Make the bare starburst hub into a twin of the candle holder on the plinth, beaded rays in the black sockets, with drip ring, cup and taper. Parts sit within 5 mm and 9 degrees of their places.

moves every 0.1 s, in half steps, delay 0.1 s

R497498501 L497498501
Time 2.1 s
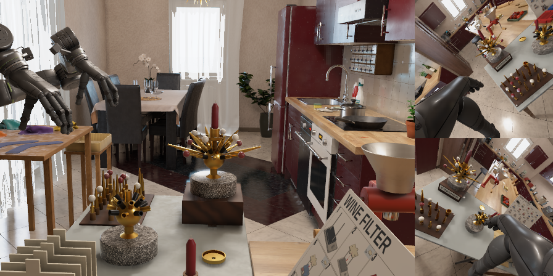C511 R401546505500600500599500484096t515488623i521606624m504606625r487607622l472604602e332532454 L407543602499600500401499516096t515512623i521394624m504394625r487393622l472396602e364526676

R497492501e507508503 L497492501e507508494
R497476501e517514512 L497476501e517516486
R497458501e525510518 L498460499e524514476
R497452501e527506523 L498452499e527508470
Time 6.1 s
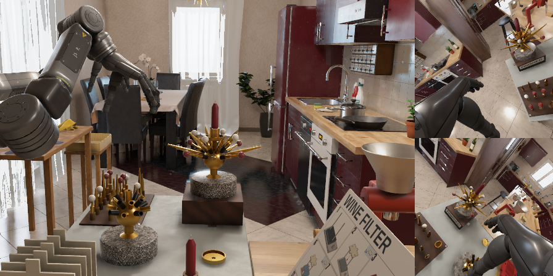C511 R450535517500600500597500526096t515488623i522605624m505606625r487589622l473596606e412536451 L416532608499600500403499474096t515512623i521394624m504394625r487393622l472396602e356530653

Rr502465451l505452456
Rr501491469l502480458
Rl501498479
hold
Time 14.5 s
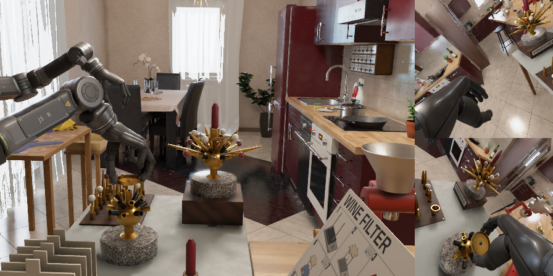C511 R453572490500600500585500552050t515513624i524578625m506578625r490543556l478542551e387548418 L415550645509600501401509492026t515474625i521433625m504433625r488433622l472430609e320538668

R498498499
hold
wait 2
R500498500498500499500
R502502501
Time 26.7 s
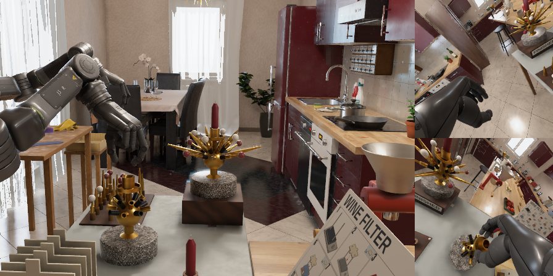C511 R449563500498600500599502485035t516521624i524571625m506572625r490540565l478540557e402543434 L415550645509600501401509492026t515474625i521433625m504433625r488433622l472430609e320538668

R456526572486472511500e529470544
R454534567482470510500e528472550
R453540566482468505500l501499501e526486554
R445548568482468501500e525498553
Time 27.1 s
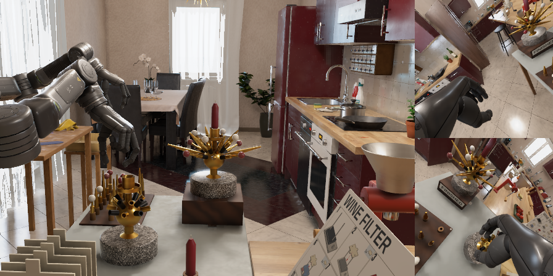C511 R440569515492599489600508502035t516521624i524571625m506572625r490540566l478540559e408538443 L415551645509600501401509492026t515474625i521433625m504433625r488433622l472430609e320538668

R442556566484468497500e523494556
R439560562483470490500e522498563
R439564553484472486500e519512565
R440566545488478483500
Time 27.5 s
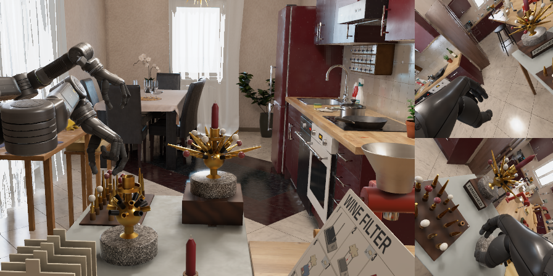C511 R430580528498597475597508523035t516522624i524571625m506572625r490540566l479539560e413536455 L415551645509600501401509492026t515474625i521433625m504433625r488433622l472430609e320538668

R447566535491482485500e510522560
R463558523494490489500e508506545
R477552512e505508528
R490542502e501516513
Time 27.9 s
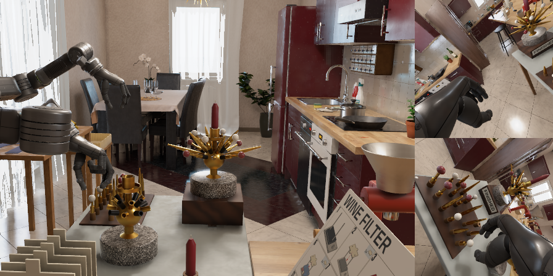C511 R420593536512594468594500535035t516522624i524571625m506572625r490540566l479539560e416540467 L415550645509600501401509492026t515474625i521433625m504433625r488433622l472430609e320538668

R495534498500498500500
R499518497
hold
hold
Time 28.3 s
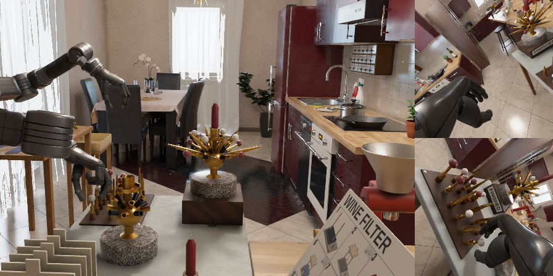C511 R419600536513594468593500536035t516522624i524571625m506572625r490540566l479539560e416543469 L415550645509600501401509492026t515474625i521433625m504433625r488433622l472430609e320538668

hold
R497496497t499505500i500495500m500495500
R498496495
Rt500505500i500494500m500495500
R499498497502502501500t500504500i500494500m500495500
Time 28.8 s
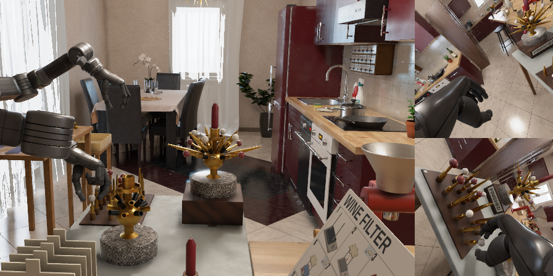C511 R419600536513594468593500536028t515525624i524568626m506568625r490540566l479539560e416543469 L415551645509600501401509492026t515474625i521433625m504433625r488433622l472430609e320538668

Rt500504500i500494500m500495500
R499498497t500504500i500494500m500495500
Rt500504500i500494500m500495500
Rt500505500i500494500m500495500
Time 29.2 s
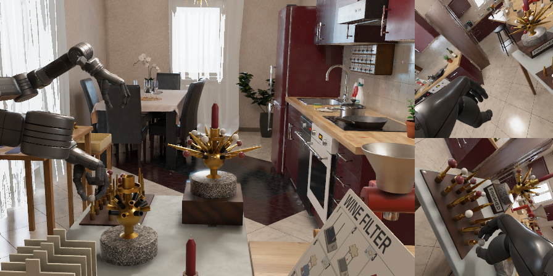C511 R419600536512594468594500535017t515530624i524560626m506562625r490540566l479539560e416543468 L415551645509600501401509492026t515474625i521433625m504433625r488433622l472430609e320538668

Rt500500499i499494500m500494500
Rt500504499i499498499m500498499r500500499l500500499
Rt501509497i499497498m500498498r500500497l500500498
Rt501511497l501500497
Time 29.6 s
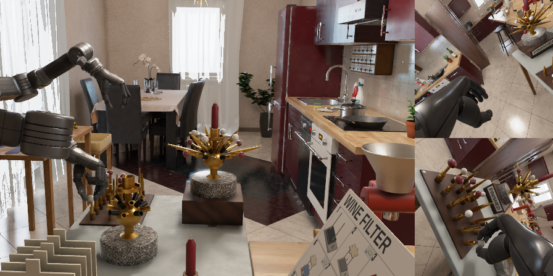C511 R419600536512594468594500535012t515529625i524556626m506558626r490540566l479539560e416543468 L415550645509600501401509492026t515474625i521433625m504433625r488433622l472430609e320538668

Ri499496499m500496499r500500497
Rt501508498m500495498r500500497l501501497
Rr500500497
R499494497i499495498r500500497l500500498
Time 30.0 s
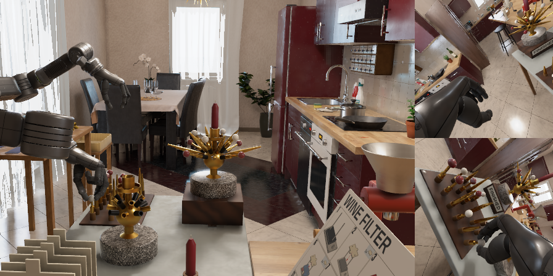C511 R419600536512594468594500535011t515532624i524557626m506559626r490540562l479539556e416543468 L415550645509600501401509492026t515474625i521433625m504433625r488433622l472430609e320538668

R499482497r500500497l500500498
R499466497
R500446496499500502500
R501430492500500504500i499496499r500501498l500501499e502442490
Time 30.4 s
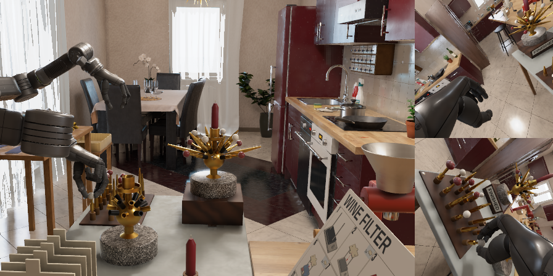C511 R419597536512594468594500535011t515532624i524556625m506559625r490540559l479540553e416542468 L415551645509600501401509492026t515474625i521433625m504433625r488433622l472430609e320538668

R512420479504502515500e496426465
R525418465508502526500e488436435
R540426450504500535500r499501499l500501499e478458422
R554436443499496537500
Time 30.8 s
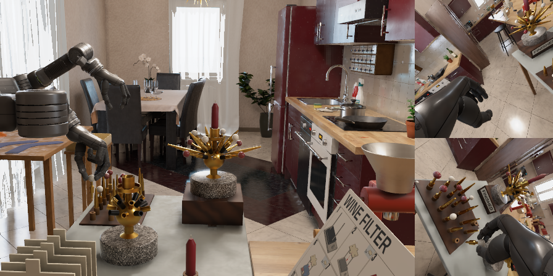C511 R421583533502595470594508534011t515532624i524556626m506559625r490541557l479541552e415530461 L415551646509600501401509492026t515474625i521433625m504433625r488433622l472430609e320538668

R563454443487492534500
R570462448479488528500r500502499
R567472458471484520500
R563480467469482515500
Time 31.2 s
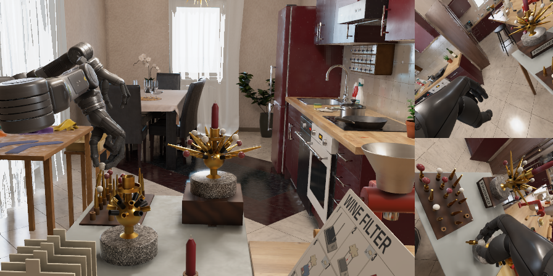C511 R432572522482591463587532537011t515532624i524556626m506559625r490542557l478541552e412525452 L415550645509600501401509492026t515474625i521433625m504433625r488433622l472430609e320538668

R556488473467480509500
R552492477465480504500
R546496481464478501500
R544498485467478500500
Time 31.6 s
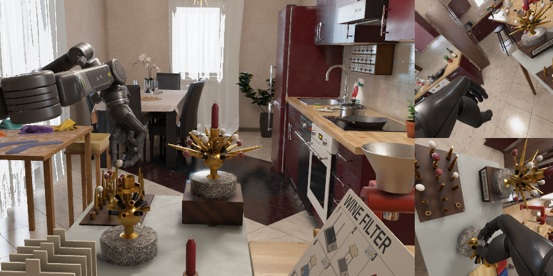C511 R445569516481579442579548539011t515532624i524556626m506559625r490543556l478541552e413522458 L415551645509600501401509492026t515474625i521433625m504433625r488433622l472430609e320538668

R545500487468478499500
R548502486468480499500
R548504486475484497500
R543506487486488498500
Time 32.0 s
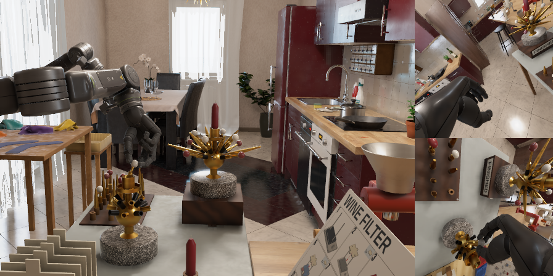C511 R455568512491563423573557538011t515532624i524556626m506559625r490543556l478541552e415520467 L415550645509600501401509492026t515474625i521433625m504433625r488433622l472430609e320538668

R528508486494494499500
R510510487498498499500
R501508492
Re500498500
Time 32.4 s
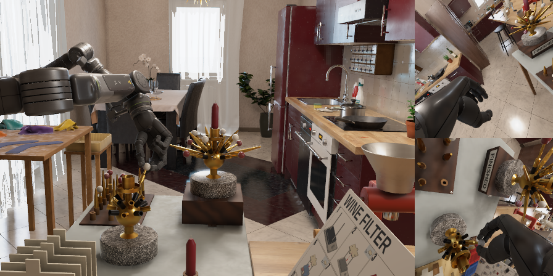C511 R461570510495557418571560537011t515532624i524556626m506559625r490543556l478541552e416521469 L415551645509600501401509492026t515474625i521433625m504433625r488433622l472430609e320538668

hold
hold
hold
R497500497493500501500
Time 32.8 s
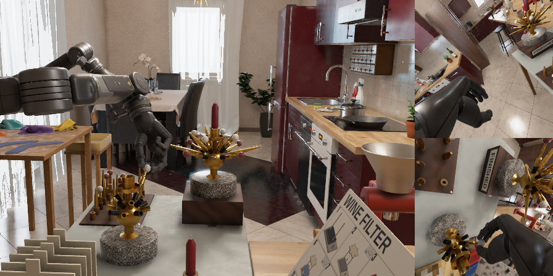C511 R461571510495557418571559537011t515532624i524556626m506559625r490543556l478541552e416521469 L415550645509600501401509492026t515474625i521433625m504433625r488433622l472430609e320538668

R497502497488498503500
R497504497489498504500
R496504494
R495506491
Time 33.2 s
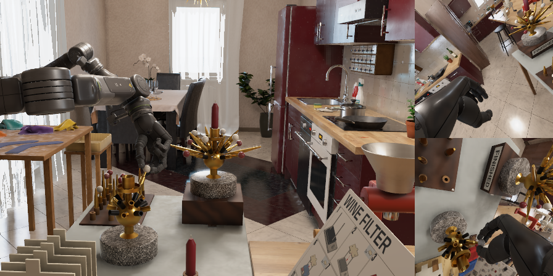C511 R461571510495552415570563534011t515532624i524556626m506559625r490543556l478541552e416521472 L415551645509600501401509492026t515474625i521433625m504433625r488433622l472430609e320538668

R494510489
R493512486
R492514483
R492514483
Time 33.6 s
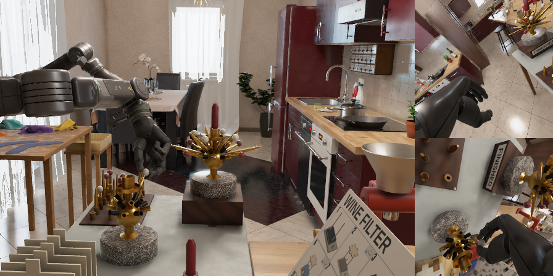C511 R460573508495552415570563534011t515532624i524556626m506559625r490543556l478541552e416522470 L415550645509600501401509492026t515474625i521433625m504433625r488433622l472430609e320538668

R493512486
hold
hold
hold
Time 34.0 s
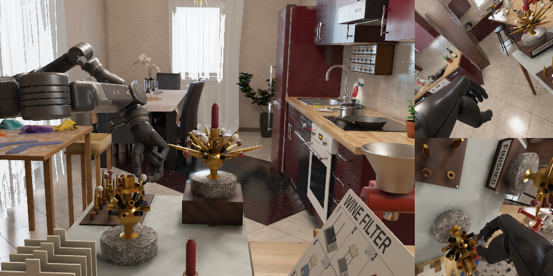C511 R459576506495552415570563534011t515532624i524556626m506559625r490543556l478541552e416523468 L415550645509600501401509492026t515474625i521433625m504433625r488433622l472430609e320538668

Rt500504499i500498499m500498499
R499498497502498501500t499500500i500499500m500499500
Rt500499500i500501500m500501500
R499498497500500500500t500499500i500502500m500502500
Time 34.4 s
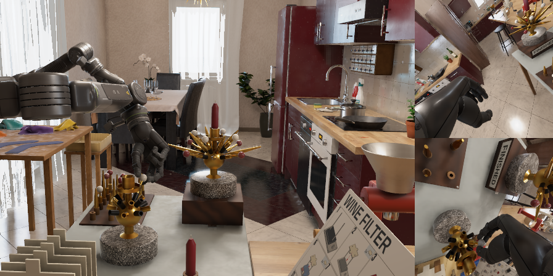C511 R459576506495552415569563535013t515530624i524557626m506559626r490543556l478541552e416523468 L415551645509600501401509492026t515474625i521433625m504433625r488433622l472430609e320538668

Rt500498500i500503500m500503500
R498496499t500497500i500503500m500503500
R498490510t500494500i499510500m500507500r500498503l500499502
R497482527t500497500r500497504l500500503
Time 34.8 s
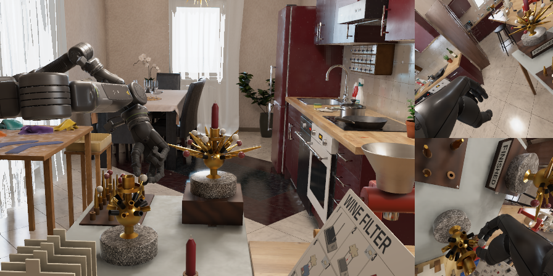C511 R459575506495552415569563534019t515528624i524560626m506563625r490543556l478541552e416523468 L415550645509600501401509492026t515474625i521433625m504433625r488433622l472430609e320538668

R493474545503500499500r500498506l500499503
R488468560506500501500i500502500r500500504e502484549
R478468578514496504500r500500502l501498504e499480550
R470470592521494507500r500500502
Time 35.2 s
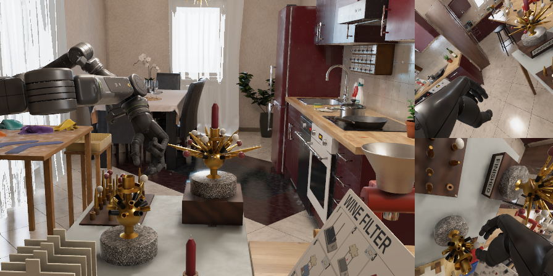C511 R458571517495554416569562536028t515525624i524568626m507568625r490541562l478540555e416521475 L415551645509600501401509492026t515474625i521433625m504433625r488433622l472430609e320538668

R465476598528492506500r500500502
R461482601533490504500r500500502l500500502
R459496600537490501500r500500502
R458504602538490498500
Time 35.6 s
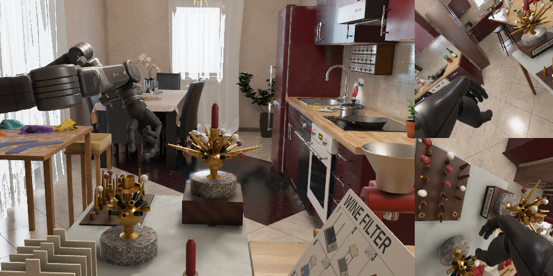C511 R451567538498570428564556552028t515525624i524568626m507568625r490540565l479539559e416520483 L415550645509600501401509492026t515474625i521433625m504433625r488433622l472430609e320538668

R459516600538490493500e501516527
R458524597537490490500e501518527
R458534593537492486500e501526518 Le503504499
R459544587536494483500
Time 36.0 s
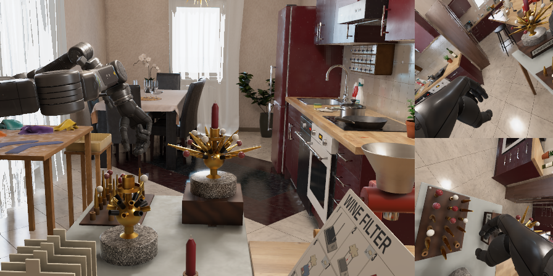C511 R444572559506586449562537569028t515525624i524568626m507568625r490540566l478539560e416523488 L415550645509600501401509492026t515474625i521433625m504433625r488433622l472430609e320538668

R462550579536496479500
R464556574534496478500
R466564566529496480500
R469568559523498484500
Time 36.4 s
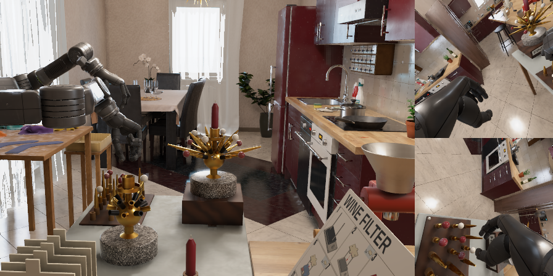C511 R437583577520593470563511577028t515525624i524568626m507568625r490540566l478539560e416531492 L415550645509600501401509492026t515474625i521433625m504433625r488433622l472430609e320538668

R476566544514498489500
R486560527507500494500e492532527
R495548511
R497536501
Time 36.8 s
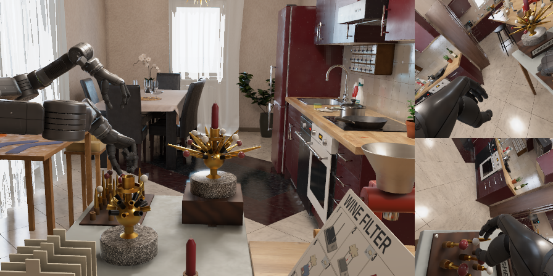C511 R433596585526594478563501577028t515525624i524568626m507568625r490540566l478539560e415540498 L415550645509600501401509492026t515474625i521433625m504433625r488433622l472430609e320538668

R497520497
hold
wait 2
R501496498501498498500t500505500i500493500m500495500
R502496496
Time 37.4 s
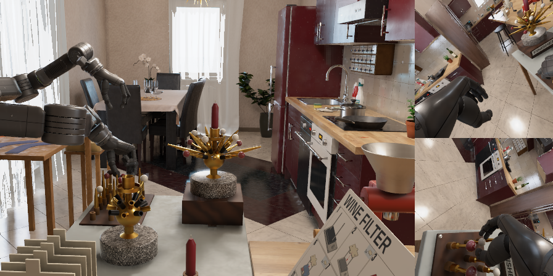C511 R433600586526594478563500577028t515525624i524568626m507568625r490540566l478539560e414543498 L415550645509600501401509492026t515474625i521433625m504433625r488433622l472430609e320538668

Rt500505500i500493500m500494500
Rt500504500i500493500m500494500
Rt500504500i500493500m500494500
R499498497500502500500t501500500i500496499m500494500
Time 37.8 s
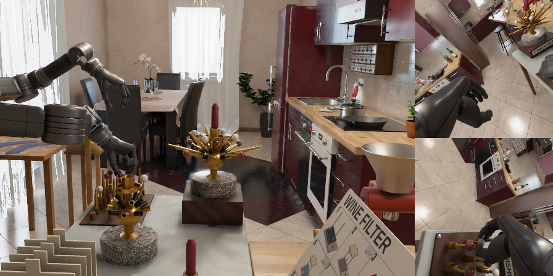C511 R434600585527594479563500578015t515531624i524560626m507561626r490540566l478539560e415543498 L415550645509600501401509492026t515474625i521433625m504433625r488433622l472430609e320538668

Rt501503499i499496499m500499499
Rt501509497i499496498m500498498r500500499l501500499
Rt501512497r500500497l501500497
Ri499495498m499497498
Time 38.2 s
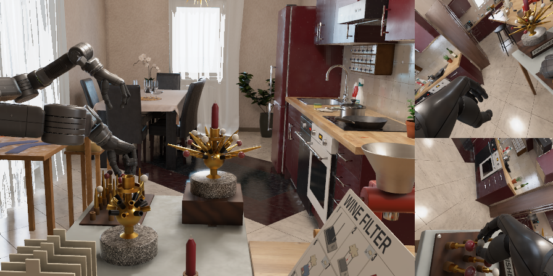C511 R434600585527594478563500577012t515531624i524557626m507558625r490540566l479539559e414543498 L415550645509600501401509492026t515474625i521433625m504433625r488433622l472430609e320538668

Rt501509498r500500497l501500497
R498494499t501508498i499494498m500496499r500500497
R498482499l500500498
R499466497m500497499r500500497l500500498
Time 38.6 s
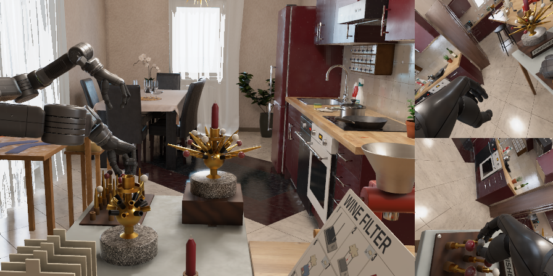C511 R434600585527594478563500577011t514532624i524557626m506558625r490540562l479539556e414543498 L415550645509600501401509492026t515474625i521433625m504433625r488433622l472430609e320538668

R498444495
R501426494r500501498l500501498
R508410486e505448489
R519400473502500501500
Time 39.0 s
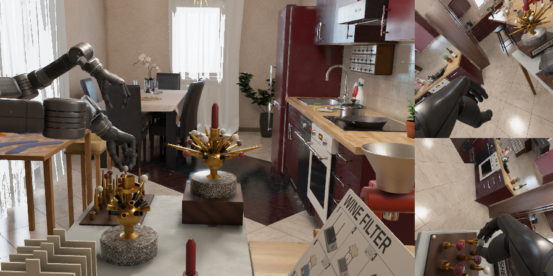C511 R434590585527594479563500578011t514532624i525557626m506558625r490540559l479539553e415538497 L415550645509600501401509492026t515474625i521433625m504433625r488433622l472430609e320538668

R531400455505502504500r500501498l500501499
R541410437509502509500
R551424422516504514500
R554436410519504517500
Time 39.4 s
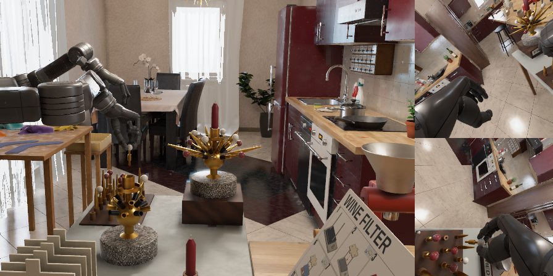C511 R439571578524595481564499577011t514532624i525557626m506558625r490542557l478541552e417529488 L415551645509600501401509492026t515474625i521433625m504433625r488433622l472430609e320538668

R554448404520504520500e495496399
R554458399519504522500e491502397
R555466398519502522500e485508406
R554474395517502521500e482512413
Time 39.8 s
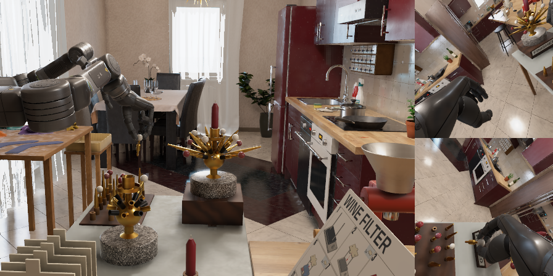C511 R450560560511599494566497575011t514532624i525557626m506558625r490542557l478541552e416528467 L415550645509600501401509492026t515474625i521433625m504433625r488433622l472430609e320538668

R552478394514500522500
R548484392512500521500
R549484391512500523500
R548490388510498522500
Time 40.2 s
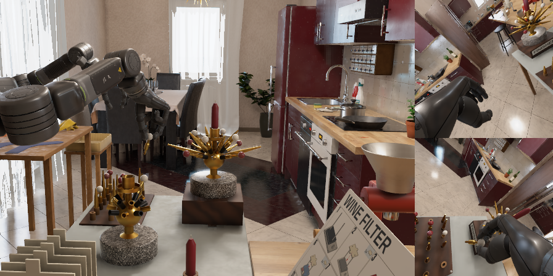C511 R460556539496600505567499575011t514532624i525557626m506558625r490542557l478541552e412531452 L415550645509600501401509492026t515474625i521433625m504433625r488433622l472430609e320538668

R546494389507496523500
R544500388505496522500
R539502388504496521500e491498485
R537508389502494521500e497492497
